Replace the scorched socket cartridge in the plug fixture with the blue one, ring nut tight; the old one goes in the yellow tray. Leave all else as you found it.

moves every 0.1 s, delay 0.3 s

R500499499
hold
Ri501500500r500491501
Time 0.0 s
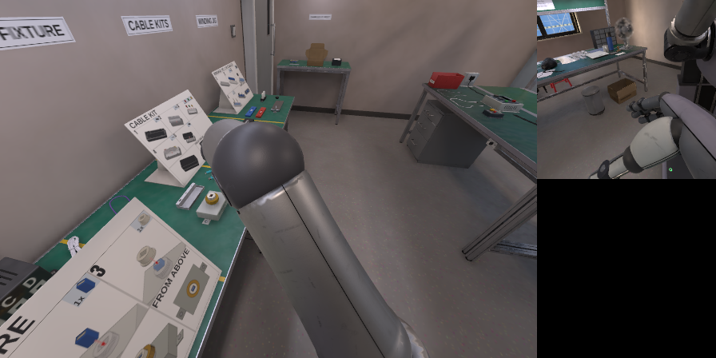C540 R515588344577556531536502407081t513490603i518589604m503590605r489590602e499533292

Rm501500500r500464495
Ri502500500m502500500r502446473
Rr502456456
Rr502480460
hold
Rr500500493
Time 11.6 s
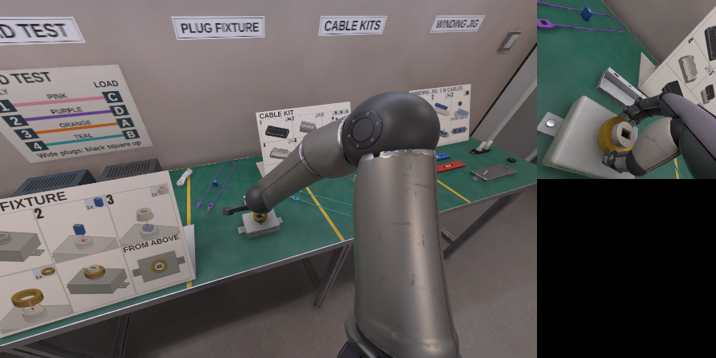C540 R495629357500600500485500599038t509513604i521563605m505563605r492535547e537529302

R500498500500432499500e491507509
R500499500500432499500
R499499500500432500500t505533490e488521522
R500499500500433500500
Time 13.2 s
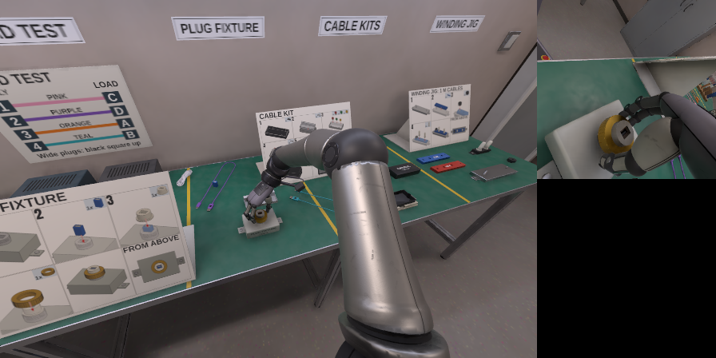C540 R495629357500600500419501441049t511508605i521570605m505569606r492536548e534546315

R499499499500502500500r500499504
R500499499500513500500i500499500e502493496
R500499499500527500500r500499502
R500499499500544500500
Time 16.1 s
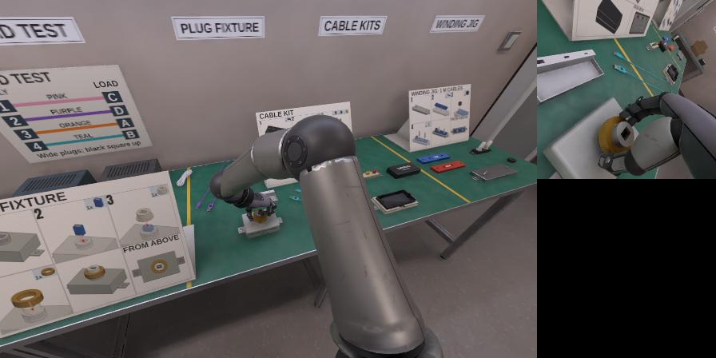C540 R495628357500600500590500543041t512512605i520566606m505566606r492534555e517538307

R500499499500498500500i499493499r500500497
R500498499500488500500t501519496i499489498m500489497
R500498499500474500500r500500498
R500498500500456500500r500500498e518482489
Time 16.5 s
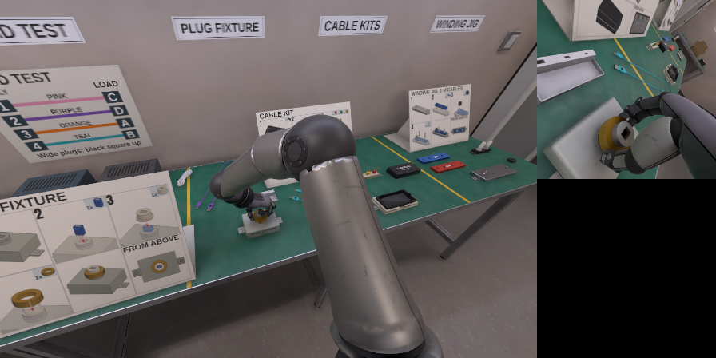C540 R495629357500600500590500544040t513513605i520566605m505566605r492534554e517538307

R500498500500443500500t501520496i499491499r500500498
R500498499500435500500
R500498499501433500500m500491498r500500498
R500498499500432500500
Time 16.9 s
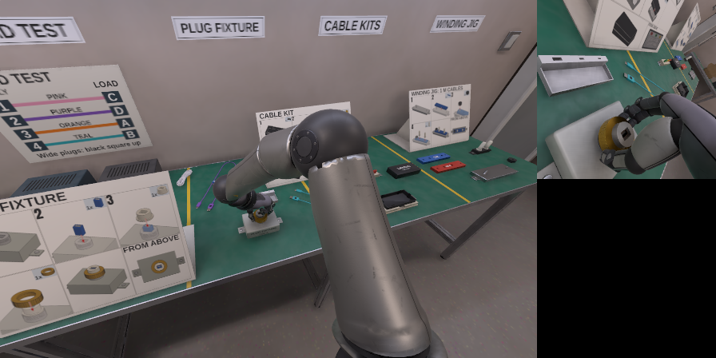C540 R495629357500600500570500572039t513513605i520564605m505565605r492534551e523533304

R500499499500432500500
R500499499500432500500t500521496r500501499
R500499499501432500500
R499498499501432500500
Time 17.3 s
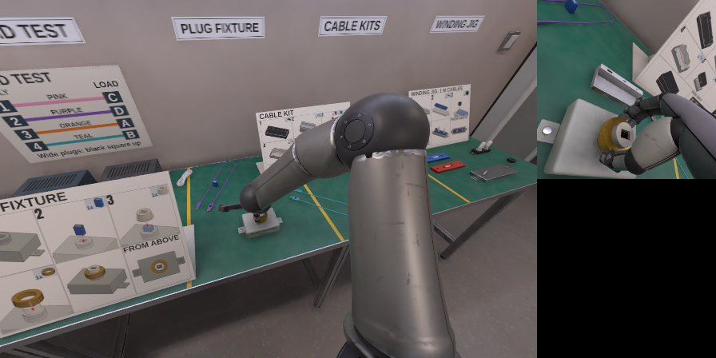C540 R494628357500600500497500600039t513513605i520564605m505564605r492534549e538530302

R499498499500432500500r500501499
R499498499500432500500e485513515
R499499499499432500500
R499499499500432500500
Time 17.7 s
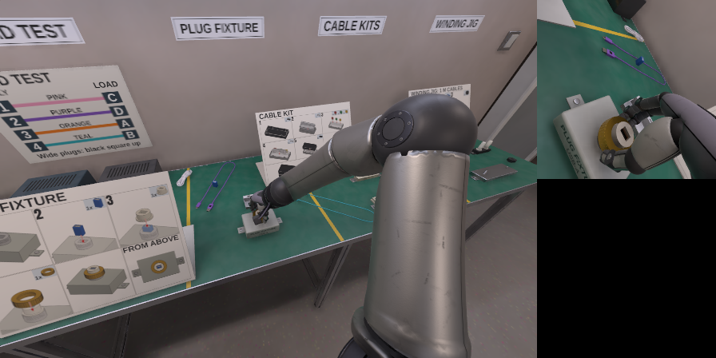C540 R494628357500600501425500566039t512513605i520565605m505564605r492535548e541530302

R500499499500434499500
R500499499500442499500
R500499500499454500500t500515497i500493499m500493498r500501499e483525517
R500499499499472500500t500505500i500498500m500498500r500501500
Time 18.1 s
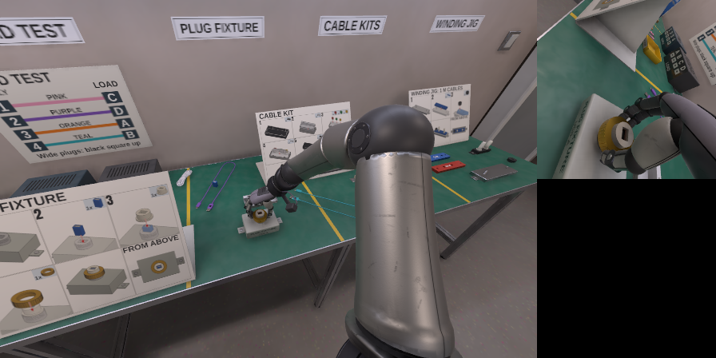C540 R494628357500600501401500490039t512513605i520565605m505564605r492535547e537538310

Rt500499500i500501500m500501500r500499500
R499499499t500497500i499502500m500502500r500499501
Rt500497500i500503500m500503500
Rt500496500i500504500m500504500
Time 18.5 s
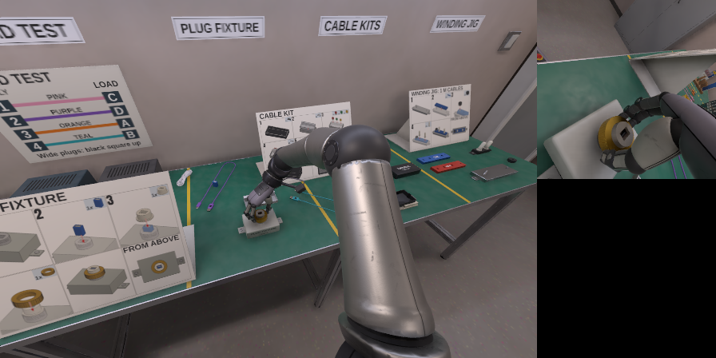C540 R495628357500600500418500442041t513512605i520566606m504566606r492536547e532545314

Rt500496500m500504500r500499503
Rt500498500m501503500r500499505
hold
Rr500500504
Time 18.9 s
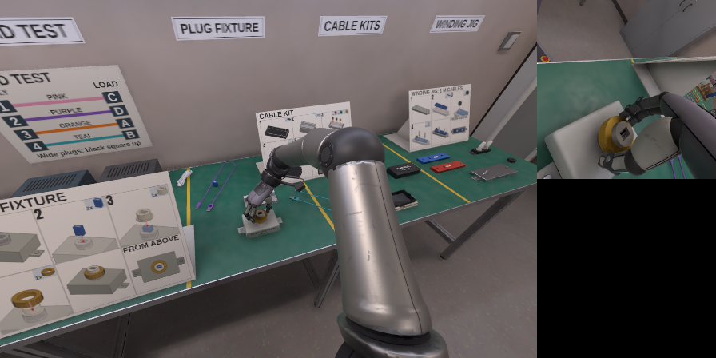C540 R495628357500600500419500442049t513508605i520570606m504570606r492535548e532545314

Rr500500503
hold
hold
R500499499500512500500r500500501
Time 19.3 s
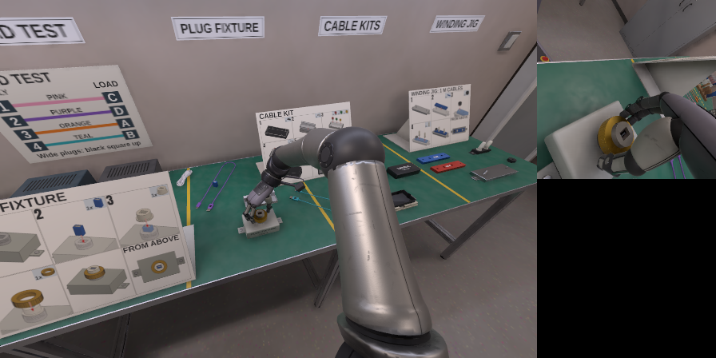C540 R495628357500600500419500442051t512507605i520571605m505571606r492534554e532545314

R500499499500527500500
R500498499501545500500
R500498498501557500500
R500498498501565500500e514469474
R500499498500567501500
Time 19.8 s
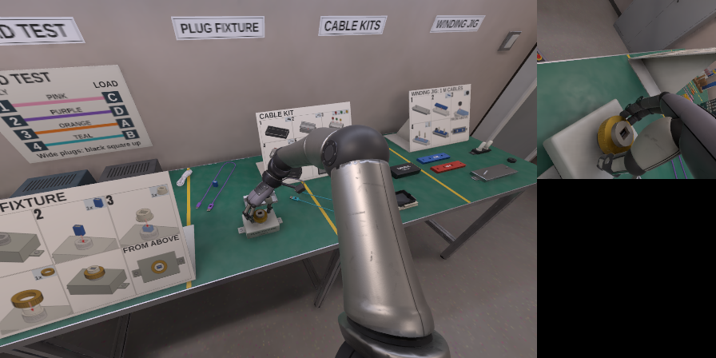C540 R495628357500600500409500458051t512507605i520571605m505571606r492534555e535541312

R500499499500568500500
R500499500500568500500
R501499500500568499500
R501500499501567499500e509501499
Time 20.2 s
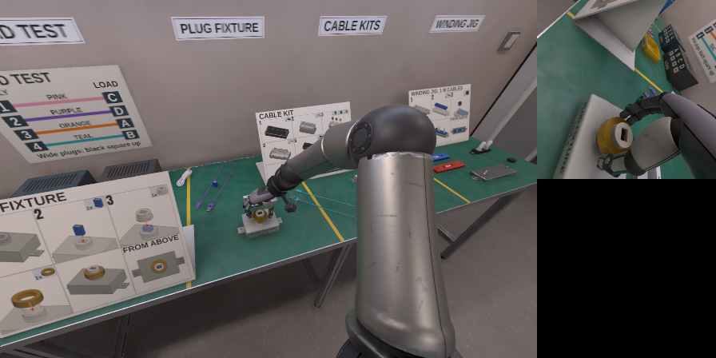C540 R494628357500600500405500532051t513507605i520571605m505571606r492534556e540531304

R501500499501567499500
R501499499501568500500
R500499500501568500500
R499499500501568499500
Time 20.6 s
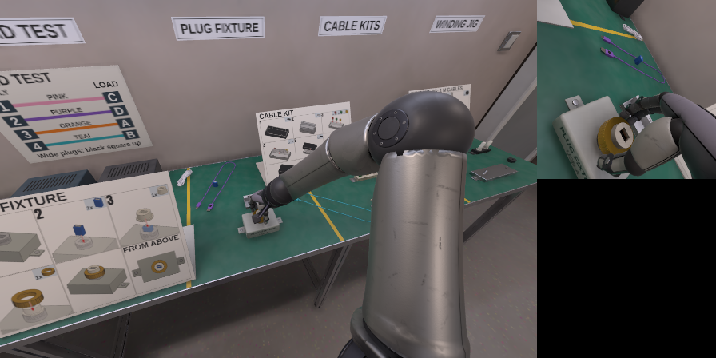C540 R494628357500600500459500591051t513507605i520571605m505571606r492534556e542530302

R499499500500567499500
R499500499500566499500
R498500498500557500500
R498500498500545500500
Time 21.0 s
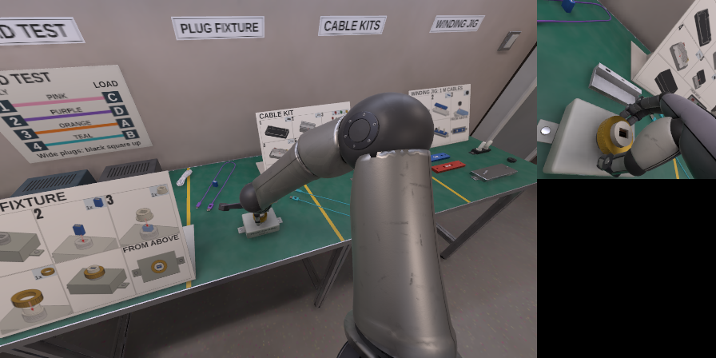C540 R495628357500600500539500592051t513507605i520571605m505571606r492534556e527531303

R499499499500528500500
R500499499
hold
hold
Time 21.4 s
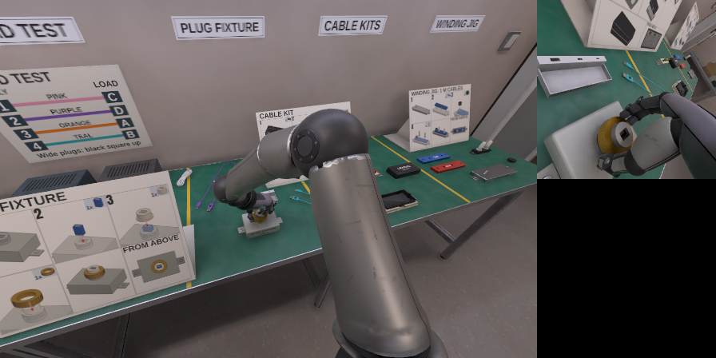C540 R495628357500600500587500549051t513507605i520571605m505571606r492534556e518537306

hold
Rt500507500i500492500m500491500
Rt500511500i500488500m500488500
Rt500511500m500492500
Rt500502499i500499499m500498499
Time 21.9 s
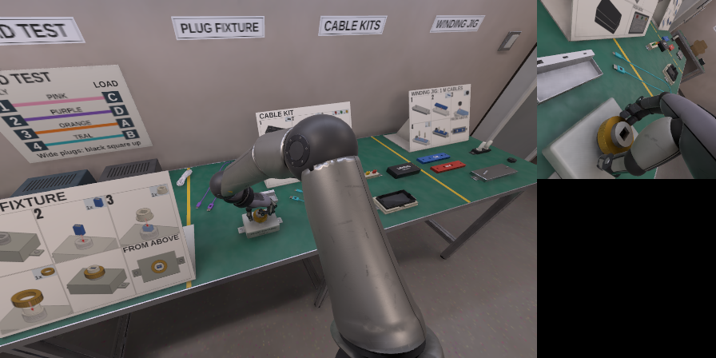C540 R495628357500600500590500543051t513507605i520571605m505571606r492534556e518537307

Rt501509498i499497499m500496498r500500498
Rt501517497i499493498m500492497
R499499499500493500500t501519496i499491498m500491497r500500497
R499499499500481500500t501519496i499489498m500489497
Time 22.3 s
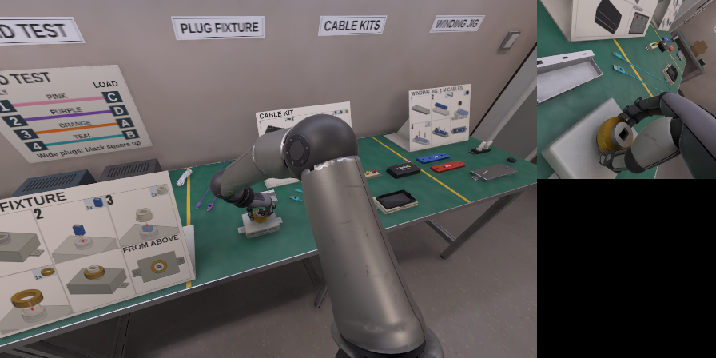C540 R495628357500600500590500543041t513512605i520565605m505565606r492534555e518537307

R500498500500465500500r500500498
R500498500500449500500r500500498e523481488
R500498499500439500500r500500498
R499498499500434500500
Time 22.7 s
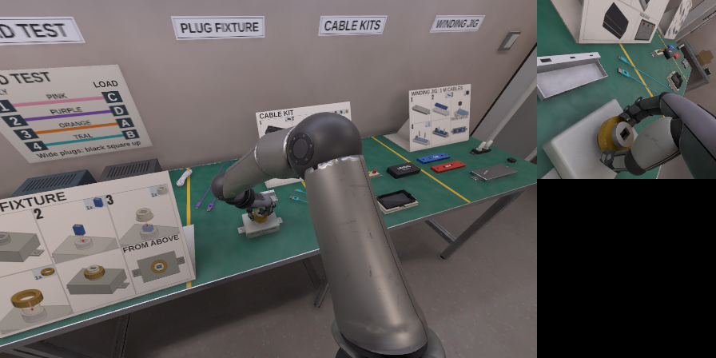C540 R495628357500600500580500559039t513513604i520564605m505565605r492534552e520535306

R499498499500432500500i499492499r500500498
R499498498500432500500
R499499498500432500500
R499499498500432500500t501520497i499491499r500501498
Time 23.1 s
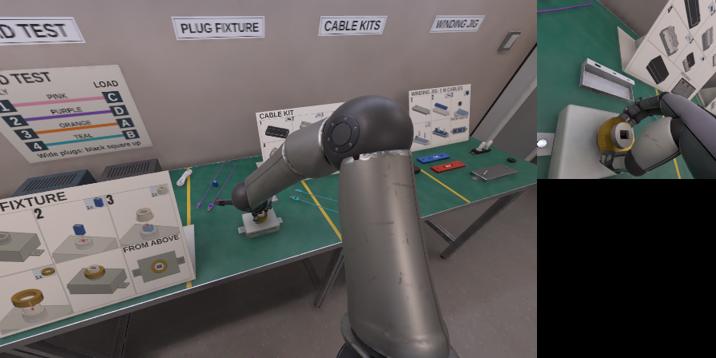C540 R495628357500600500517500598039t513512604i520563605m505564605r492534550e532530302

R499499499501432500500
R499498499501432500500
R499498499500432500500
R500499499499432500500t501520496m500491498r500501499
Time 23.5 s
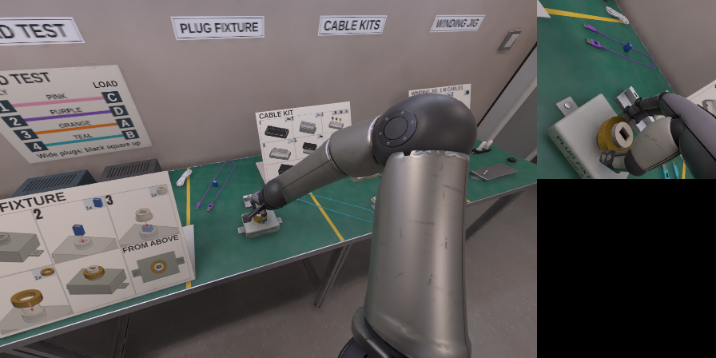C540 R494628357500600500440500580039t513512604i520564605m505564605r492535548e542529301

R500499499499432499500e487524524
R500499499499432499500
R500499499500438499500
R500499499499448500500
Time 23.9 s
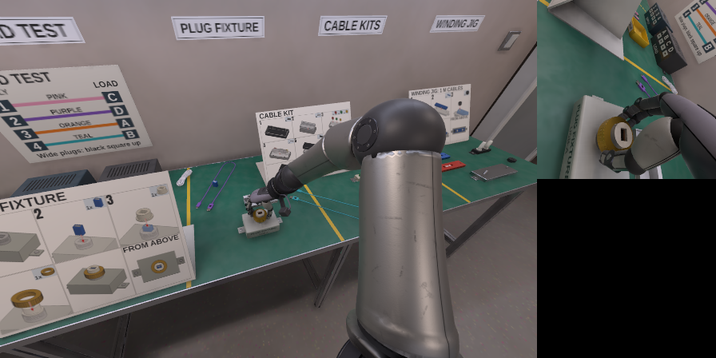C540 R494628357500600501401500510039t513513604i521564606m505564605r492536547e537534306

R500499499500464500500t500510499i499495499m500495499
R500499499500480500500t500499500i500499500m500499500
Rt500498500i500501500m500501500
Rt500497500i500502500m500502500
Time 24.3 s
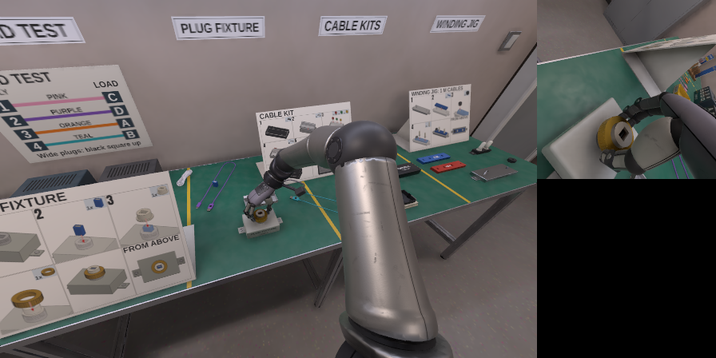C540 R495628357500600500413500451039t513513604i521565606m505565606r492536547e534542312

Rt500496500i500503500m500503500
Rt500495500i500506500m500505500r500499502
Rt500497500m500504499r500499504
Ri499502500r500500505
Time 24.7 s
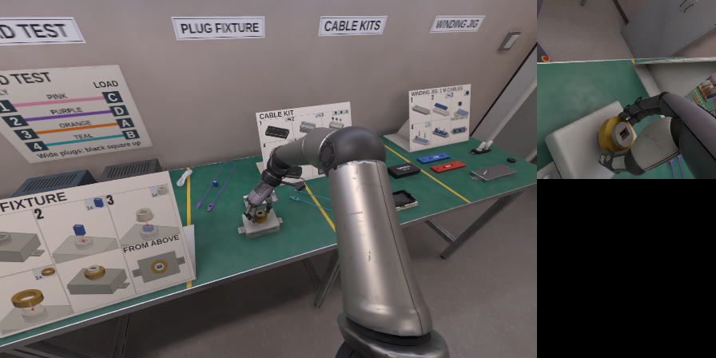C540 R495628357500600500419501441046t513510605i521568606m505568606r492536547e532545314

R499499499500507500500m500500499r500499505e499496497
R499499499500519500500r500499504
R499499499500535500500m500499500r500499504
R499499498500551500500
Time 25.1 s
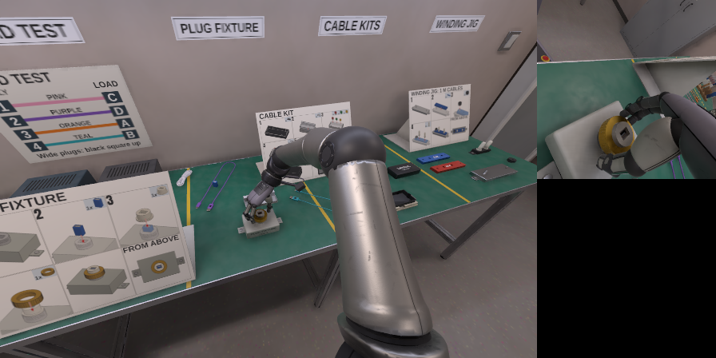C540 R495628357500600500418501443052t513507605i520572606m505572605r492535552e532544314

R500499498500562501500e515470476
R500498498500567501500
R500498499501568500500
R500499500501568500500
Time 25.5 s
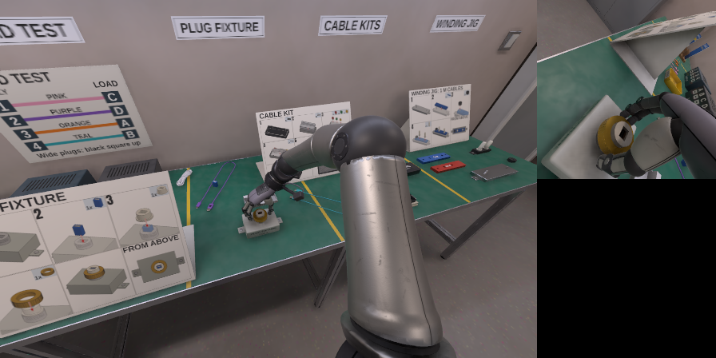C540 R494628357500600500400500492052t513507605i520571606m505571605r492534555e536537308

R501500500500567500500
R502500499500567500500
R502499499500567499500
R500498499500568499500
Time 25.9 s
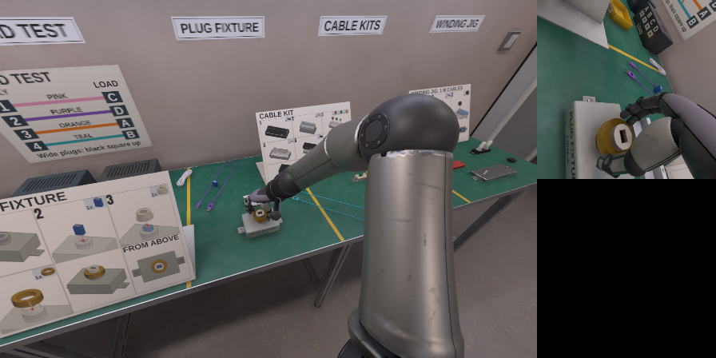C540 R494628357499600500426499567052t513507605i520571606m505571605r492534556e541529301

R500499499501568499500
R499499500501568499500
R499499500501568499500
R499499500500568499500
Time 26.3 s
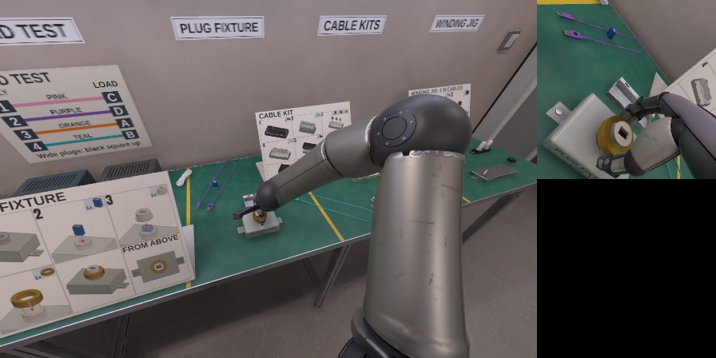C540 R495628357499600499499501600052t513507605i520571606m505571605r492534556e538530302

R499500499500562500500
R498500498500552500500
R499500498500536500500
R499499499500519499500
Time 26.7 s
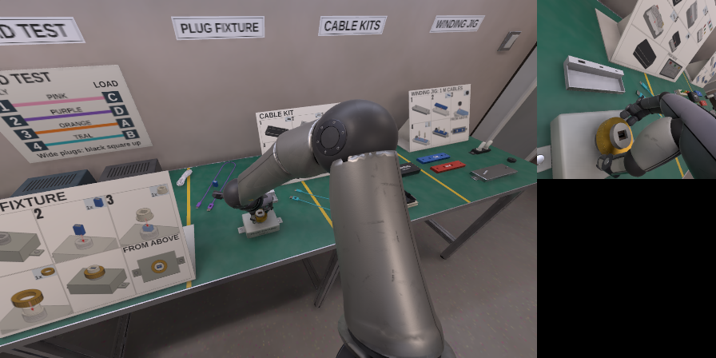C540 R495628357500600500572500570052t513507605i520571606m505571605r492534556e523534305

R500499499
hold
R500499499500500500500
hold
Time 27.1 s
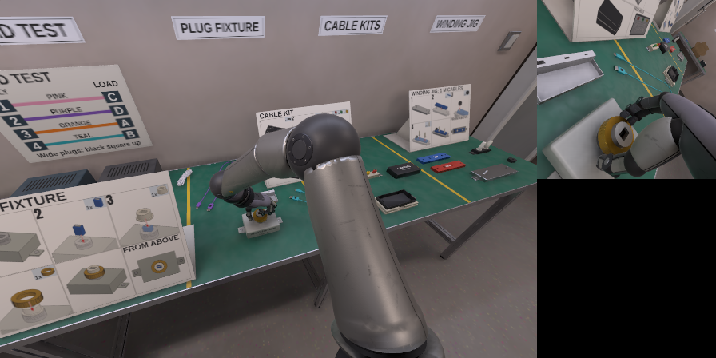C540 R495628357500600500590500544052t513507605i520571606m505571605r492534556e518538307

Rt500508500i500493499m500492500
Rt500512500i500490499m500488500
Rt499511500i500489500
Rt500504499i500499500m500499499
Rt501512498i500497499m500497498r500500498
Rt501519496i499494498m500494497
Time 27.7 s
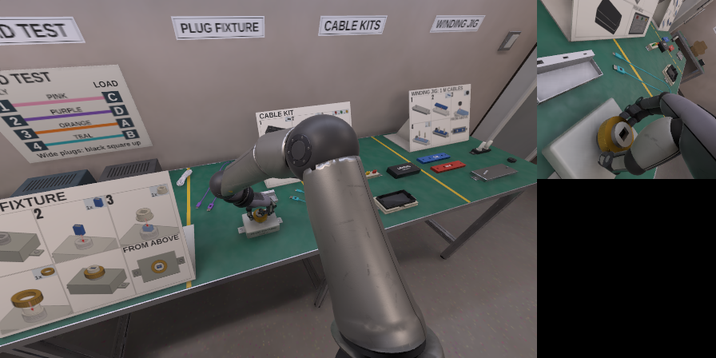C540 R495628357500600500590500543041t513512605i520566605m505565606r492534556e518538307

R499499499500493500500i499493499r500500497
R500499500500482500500t501519496i499490499m500490498
R500498500500465500500r500500498
R500498500501449500500r500500498
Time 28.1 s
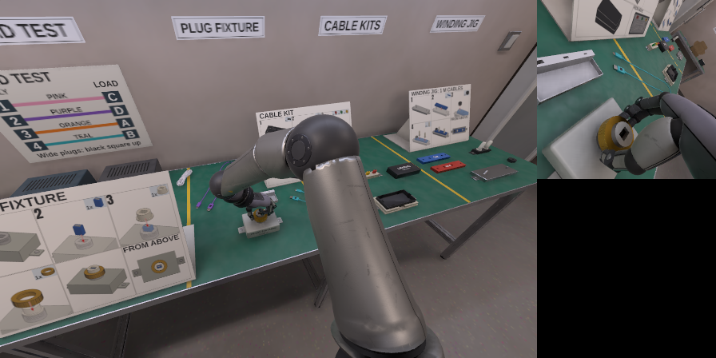C540 R495628357500600500589500545040t513513604i520566605m505565605r492534553e519537307

R500499500500438500500r500500498
R500499499500433500500
R499499499500432500500t502520496r500500498
R499499499500432500500
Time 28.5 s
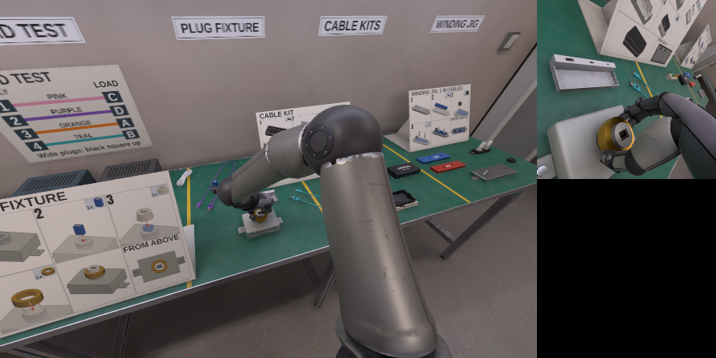C540 R495628357500600500555499584039t513512604i520565605m505564605r492534551e527532304

R499499499500432500500
R499499499500432500500r500501498
R499499499500432500500
R498498499500432500500
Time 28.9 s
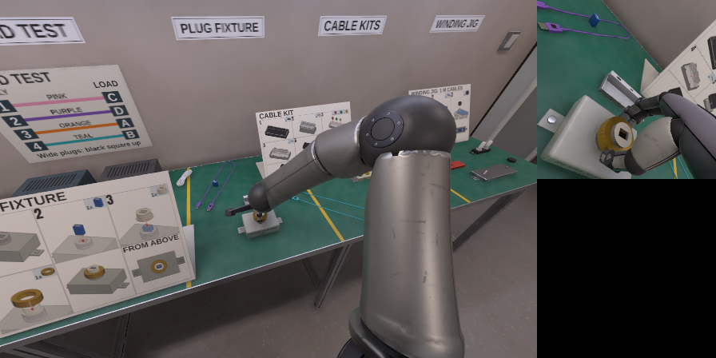C540 R494628357500600500477500597039t513513604i520565605m505564605r492534549e543531302

R499499499500432500500
R499499498499432500500t500520496m500492498r500501499
R500499498499432500500
R500499498499432499500e487530527
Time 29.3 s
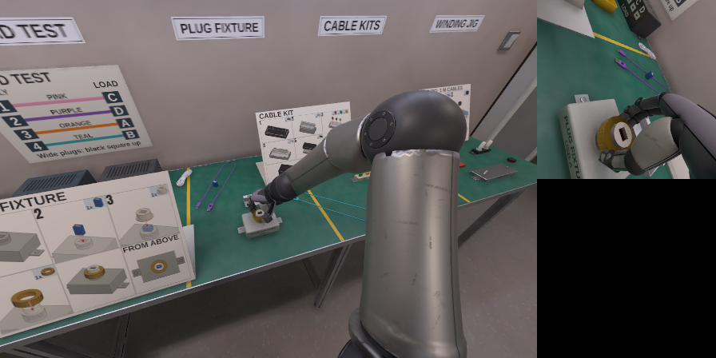C540 R495628357500600501413500549039t514512604i520565605m505564605r492535547e537530302

R500499499500438499500
R500499499500448499500
R500499499499464500500t500510499i500495500m500496499
R500499499499480500500t500499500i500499500m500499500
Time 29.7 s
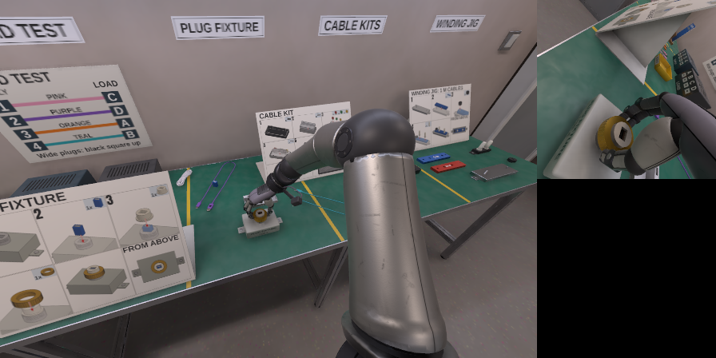C540 R495628357500600501404501471039t514513604i520565605m505564605r492536547e533539310

Rt500498500i500501500m500501500
Rt500497500i500502500m500502500
Rt500496500i500503500m500503500
Rt500495500i500505500m500505500r500499502
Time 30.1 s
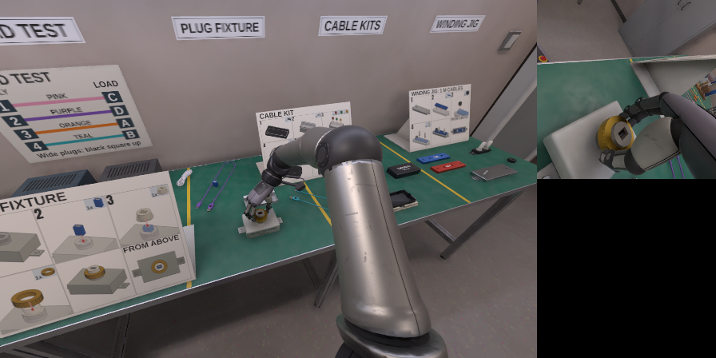C540 R495628357500600500419500441042t514512604i520567606m505566605r492536547e530544314

Rt499497500i500504500r500498505
R499499498i500501500r500498505
R499499498500507500500t499500500r500499505
R500499499501519500500r500500504
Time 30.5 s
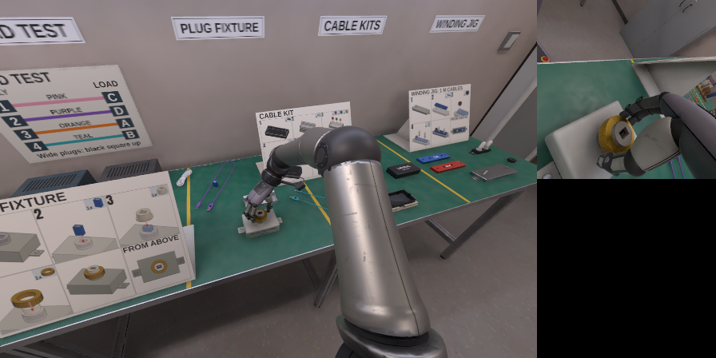C540 R495628357500600500419500441051t514507604i520571606m505571605r492535549e530544314

R500499499501535500500r500500503e510480487
R500499499501551500500r500500502
R499498498500562500500e511469475
R499498499500567500500
